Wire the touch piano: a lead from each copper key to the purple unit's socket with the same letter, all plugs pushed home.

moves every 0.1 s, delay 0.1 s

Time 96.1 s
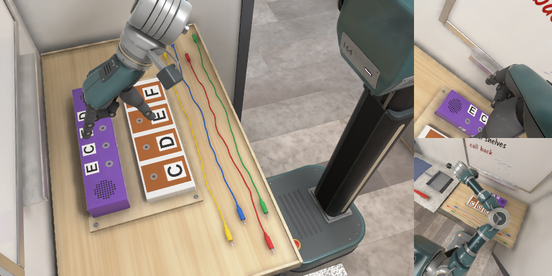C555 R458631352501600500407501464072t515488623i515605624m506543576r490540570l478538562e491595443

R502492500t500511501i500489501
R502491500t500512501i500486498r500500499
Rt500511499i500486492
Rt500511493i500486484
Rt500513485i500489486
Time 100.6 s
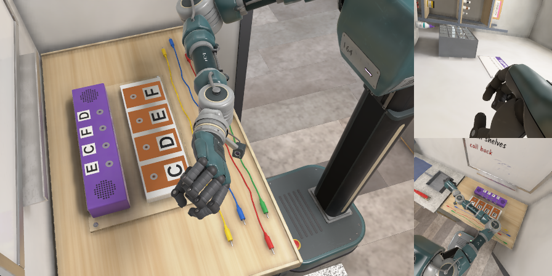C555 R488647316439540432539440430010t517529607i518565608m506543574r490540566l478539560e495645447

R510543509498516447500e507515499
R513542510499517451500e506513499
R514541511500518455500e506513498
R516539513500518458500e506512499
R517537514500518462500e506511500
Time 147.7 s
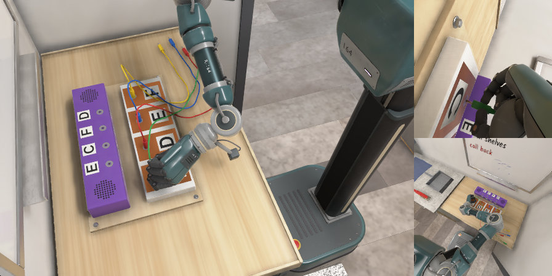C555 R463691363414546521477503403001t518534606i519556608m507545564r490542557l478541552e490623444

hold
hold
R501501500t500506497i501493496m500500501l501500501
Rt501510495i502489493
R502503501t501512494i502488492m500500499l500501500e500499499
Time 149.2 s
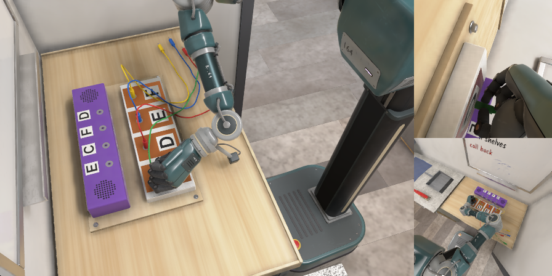C555 R463695364413545521477502403000t516537605i518557608m507545563r490543556l478542551e490626444

hold
R503505501t503512493i503487492
R501500500t501500500i500499500
R501499500t500499500i500501500
R501499500t500498500i500502500
R501499500t500498500i500502499
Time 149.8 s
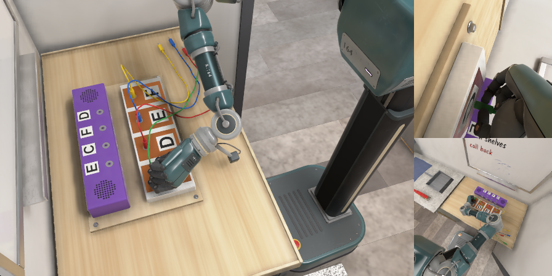C555 R463695364414547521478503403002t516535605i518559609m507545563r490543556l478542551e490626444

R503497499t500497500i500502500
R510492497t500494502i499507500m500499504r500499502l501498502e499493496
R516484496501500500500t501496501i499506500m500499506r500498506l501498503
R518472498503500500500i500503499m499500507r500499505l501498505
R516462503507501501500t501499500m499500506r500499503l500499504
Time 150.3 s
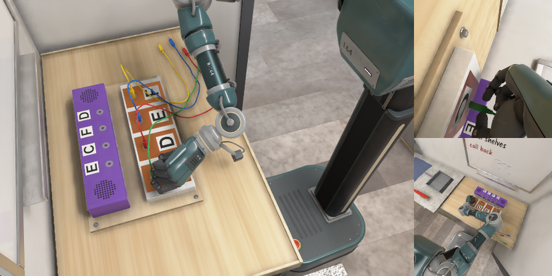C555 R468690363414546522478504403010t516530606i517566608m507544567r490541560l479540554e490621443

R512457515516503501500i500499500m500500505r500500502e498464497
R509458525524504501500t501500500r500500502l500500502
R506461529528504500500t501500500m500500502r500500502
R505466531529503499500r500500502l501500502
R505471532529503497500r500500502e505464501
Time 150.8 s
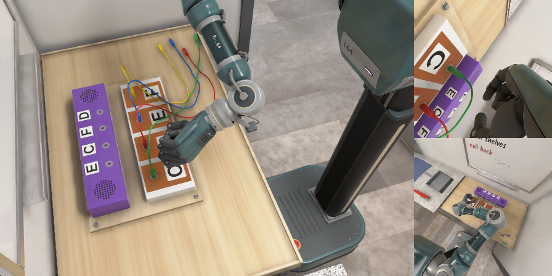C555 R472668374415534540473538411011t517529606i517565608m506544574r490541564l478539558e490602443

R505475533529503496500e506467501
R505479532529502494500r500499501l500500501
R505483533528501492500
R505486533528500490500
R505488534527500488500
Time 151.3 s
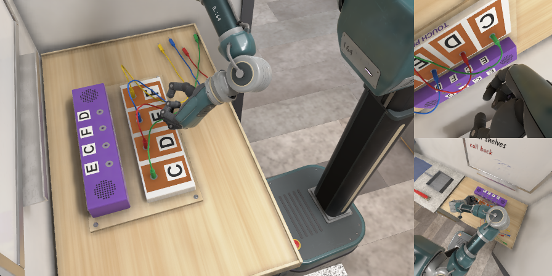C555 R474656393418517555478579443011t518529606i517565608m506544574r490540566l479539560e493588445

R505491534525500486500
R505493534524499485500
R505496534523498483500
R505498534522498482500
R505501534520497480500
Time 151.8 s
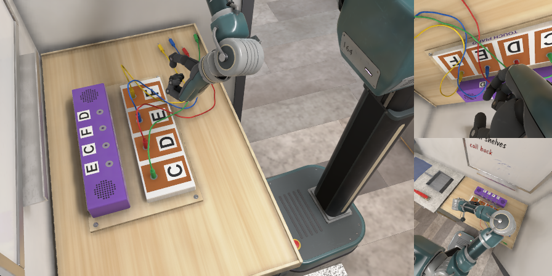C555 R477652411421514559505599484011t518529606i517565608m506544574r490540566l479539560e495583454

R505503534519497479500e503498520
R505505535517496477500e504500521
R505507534515496476500
R504511534513496475500
R504514534511495475500
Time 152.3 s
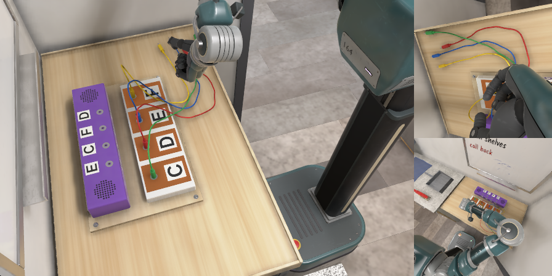C555 R479655430425528559545588516011t518529606i517565608m506544574r490540566l479539560e496584466

R504516534509495474500
R504518534507495473500
R504521533505494472500
R503524533502494472500e507514525
R503528533500494473500
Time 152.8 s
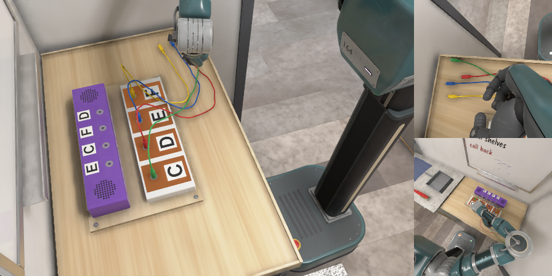C555 R481666448439555558579552533011t518529606i517565608m506544574r490540566l479539560e499592480

R502530533499495474500
R502531530498495476500
R502531525496495479500
R502530522496496482500
R501528519496497484500e503522510
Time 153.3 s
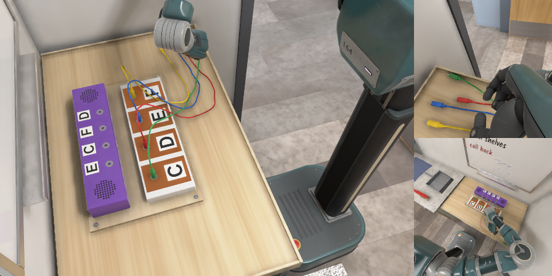C555 R482684464465579550591516539011t518529606i517565608m506544574r490540566l479539560e502601489

R501524516496497486500e503521509
R502518513497498490500e502513505
R502510507499499495500
hold
hold
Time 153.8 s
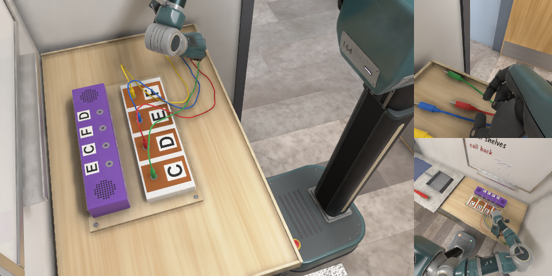C555 R483694471479586546591500541011t518529606i517565608m506544574r490540566l479539560e503607492

hold
R500504506500498500500
R499510513500496499500e504509507
R500515517500496499500e506514510
R500517518500496499500e506512509
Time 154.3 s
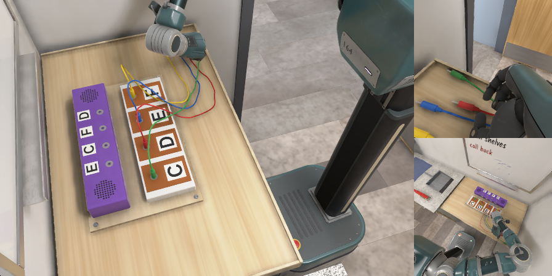C555 R483696474479587545590499544011t518529606i517565608m506544574r490540566l479539560e503608493

R499516513e502510504
R499513507
R500511501
R501509498e499509498
R502505498
